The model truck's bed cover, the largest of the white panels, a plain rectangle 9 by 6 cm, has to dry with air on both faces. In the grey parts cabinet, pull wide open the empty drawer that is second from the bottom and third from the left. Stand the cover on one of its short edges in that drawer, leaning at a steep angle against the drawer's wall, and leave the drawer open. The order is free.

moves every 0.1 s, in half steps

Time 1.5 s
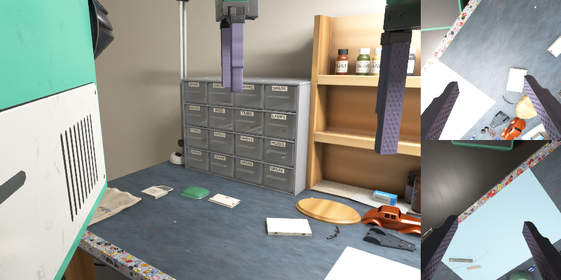C514 R543523312500600500488500599080e533475242 L509514386500600500488500599080e434462382

R498498496 L499498498
L498506512503496497500
L500518532505490491500
L503530555507484486500
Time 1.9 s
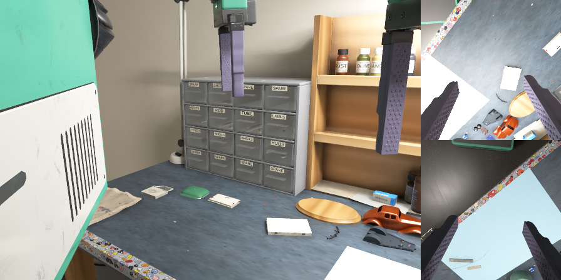C514 R543523312500600500488500599080e533475242 L509517391504600502483499599080e433462381

L505538574510480483500
L506544582513476479500
R497500499 L506546586513476479500
L506544586513476479500
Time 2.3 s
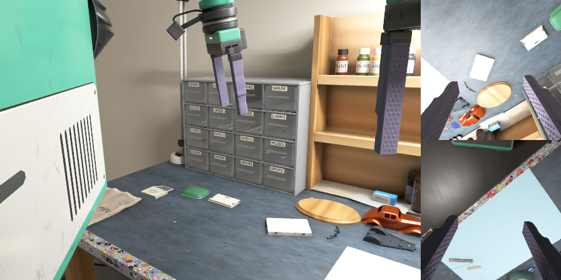C514 R542523312500600500488500599080e533475242 L511527409517598511466495594080e430463380

L506544586515474479500
L506544586515474479500
L506544586515476479500
L506542588513476479500
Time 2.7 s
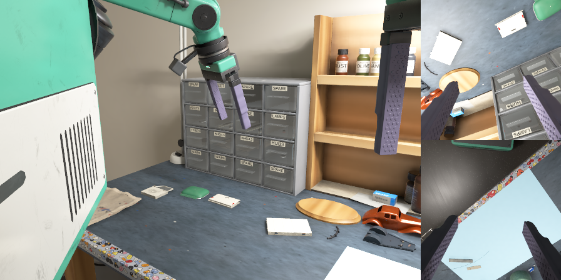C514 R542524312500600500488500599080e533475242 L513537429529593525448493585080e430464381

R499498498 L504542589512476478500
L504544587515474479500
L504544587515474479500
L503542585513476479500
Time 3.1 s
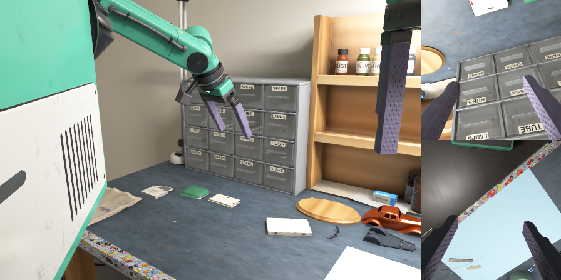C514 R543523312500600500488500599080e533475242 L514548448536585539432496573080e434467385

L503540585513476479500
L502534573512480482500
L502524551509486485500
L501512528507490491500
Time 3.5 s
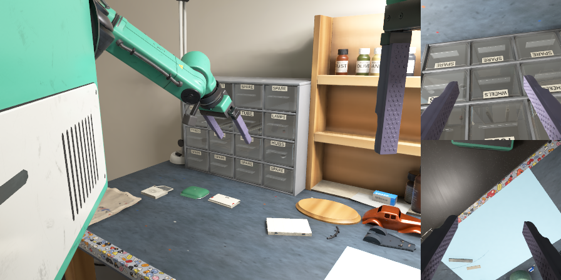C514 R543523313500600500488500599080e533475242 L515555463540577549423500564080e439475390

L499502509
hold
L499496498
hold
hold
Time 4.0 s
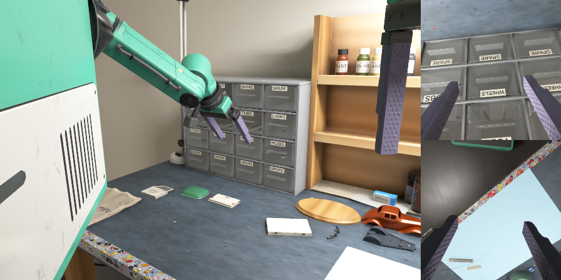C514 R543523312500600500488500599080e533475242 L515555463540577550422500563080e439476391

hold
hold
L497496497
L497494497
hold
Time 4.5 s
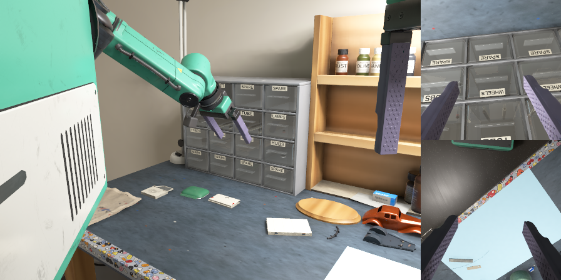C514 R543523312500600500488500599080e533475242 L515555463540577550422500563080e439476390

hold
L500500500500500500494
L508516510
L520530522500498500494
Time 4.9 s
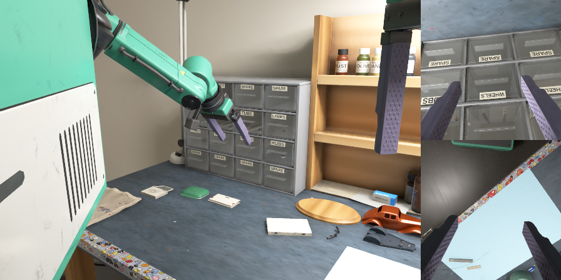C514 R542523312500600500488500599080e533475242 L516557465540577550422500563068e440477391

L526536531
L526536532500498500497
L522524528
L515510520
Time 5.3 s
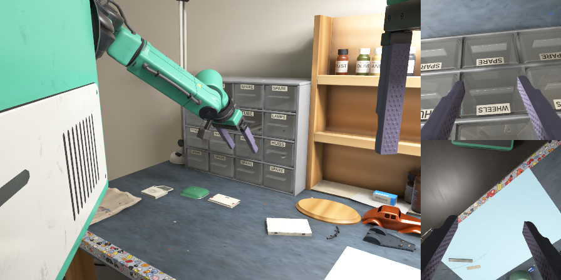C514 R543524313500600500488500599080e533475242 L522564472539577550421500562065e448485395

L506500508
hold
hold
L499498498500500500494
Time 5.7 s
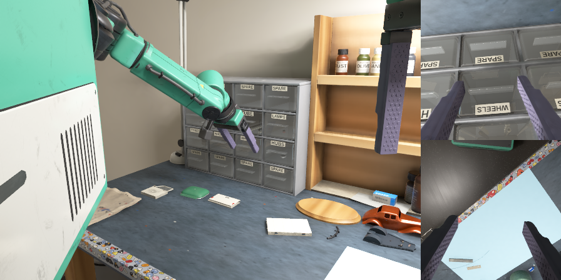C514 R543523312500600500488500599080e533475242 L523564473539577550421500562065e450487396

hold
hold
L498496496502500499494
hold
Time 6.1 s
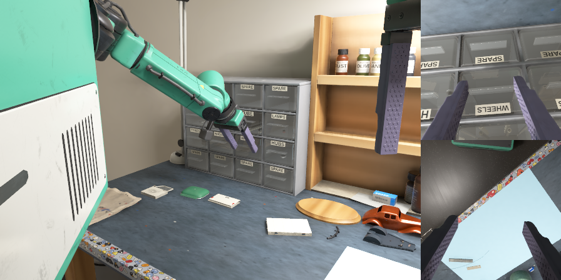C514 R543523313500600500488500599080e533475242 L523565473539577551421500562056e450487396

L498496496500500500494
hold
hold
hold
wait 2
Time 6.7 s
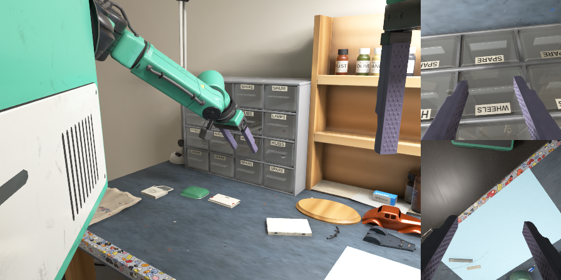C514 R543523312500600500488500599080e533475242 L523565473539577550421500562056e450487396

hold
hold
L498496494
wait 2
L487496479
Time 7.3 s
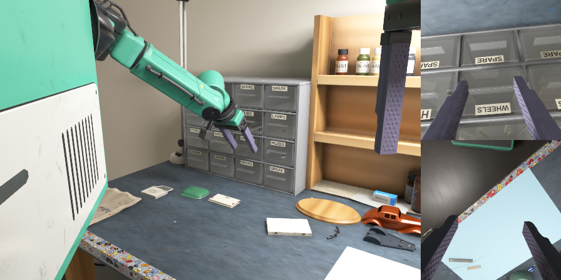C514 R543523313500600500488500599080e533475242 L523565473539577550421500562056e449487396

L473494461
L460494445
L455494439
L452496436
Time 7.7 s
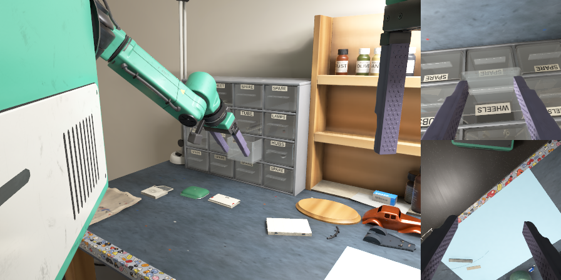C514 R543523313500600500488500599080e533475242 L515565463539576551421499561056e441481392

L454496437
L459496443497502499500
L467496451
L474496463
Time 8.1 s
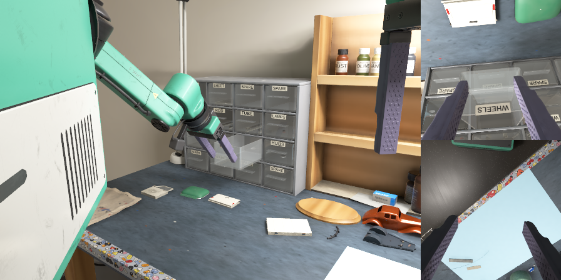C514 R543523313500600500488500599080e533475242 L506565452539576551421499561056e431478387

L481496471
L489496483
hold
hold
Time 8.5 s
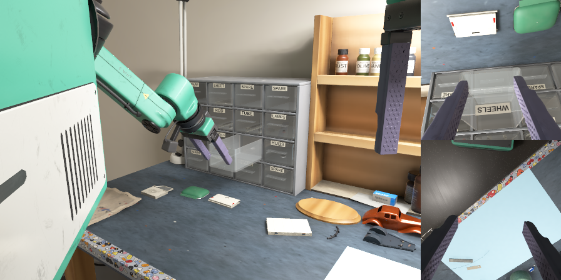C514 R543523312500600500488500599080e533475242 L504565449539577551421499561056e428477385

hold
L500496496499502498511
hold
hold
hold
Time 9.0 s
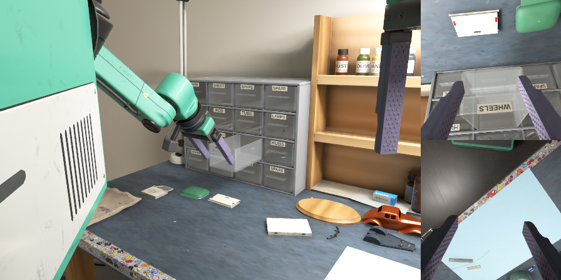C514 R543523312500600500488500599080e533475242 L504564448539577551421500562067e428477385

L490496487499502498514
L481490469500504500500
L486492456500514500500
L506504452498526501500
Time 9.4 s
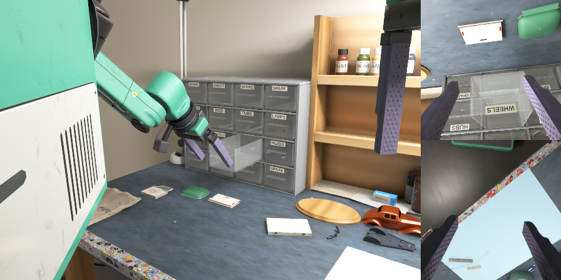C514 R542523312500600500488500599080e533475242 L502564441543577547426500568080e424475382

L523516456499532503500
L530520462499534503500
L530520464499536503500
L529520460499536503500
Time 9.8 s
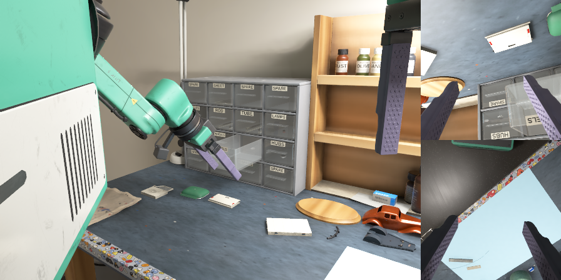C514 R543524313500600500488500599080e533475242 L509568433552578534447499585080e426476383

L526518459499534503500
L528516458499536503500
L529516460499536503500
L528518463499534503500
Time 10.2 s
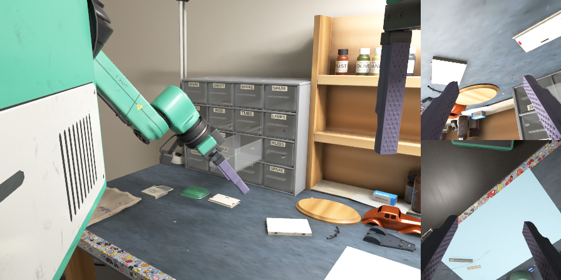C514 R543523312500600500488500599080e533475242 L515573424558580518471499596080e431476387

L528518463499534503500
L527518461499534503500
L527518461499534503500
L525518461499534503500
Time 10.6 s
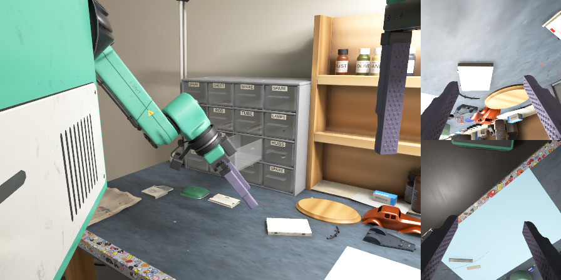C514 R543523312500600500488500599080e533475242 L521577416558581502497499600080e438477390

L520514466499530503500
L515510474498522501500
L508506484498514501500
hold
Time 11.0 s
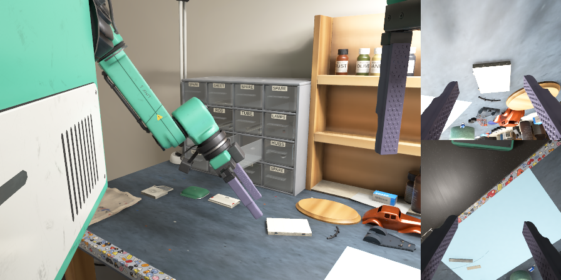C514 R543523312500600500488500599080e533475242 L525580412557582493512500599080e443478393

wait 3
L499498498
hold
hold
L497498499
hold
hold
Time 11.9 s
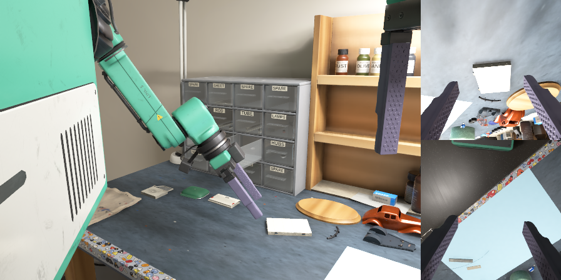C514 R543523312500600500488500599080e533475242 L524580412557582493512501599080e444478393

L513518499502498499495
L525536498
L525538498
L521532498500500500496
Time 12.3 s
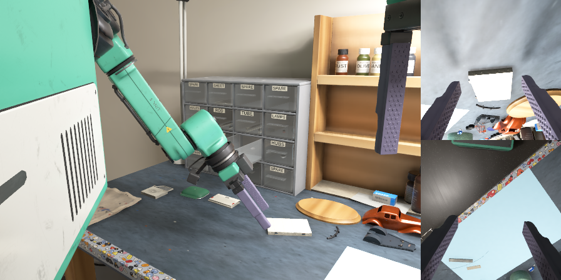C514 R543524312500600500488500599080e533475242 L529587412557582493512500599071e447484395

L516524496
L511518495502498499500
L506508498
hold
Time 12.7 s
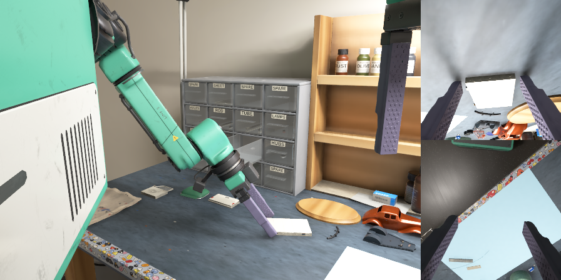C514 R543523312500600500488500599080e533475242 L532591411557582494511500599071e449489396

L497498499
L497498499500500500496
hold
hold
L497498497500500500496
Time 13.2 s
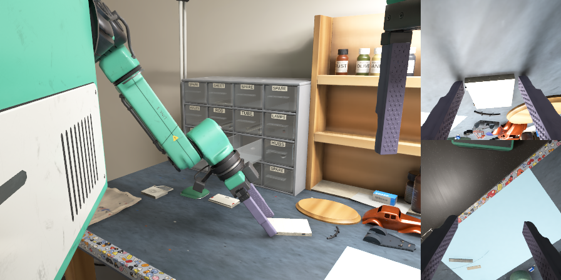C514 R543523312500600500488500599080e533475242 L532591411557582494511500599063e449489396

hold
L499498498500500500496
L499498498
L499498498500500500496
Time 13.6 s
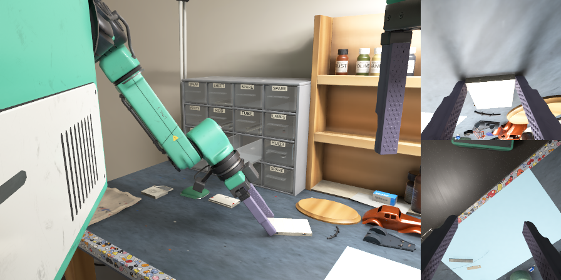C514 R543523312500600500488500599080e533475242 L532591411557582494511500599060e449489396

hold
hold
L497498497
hold
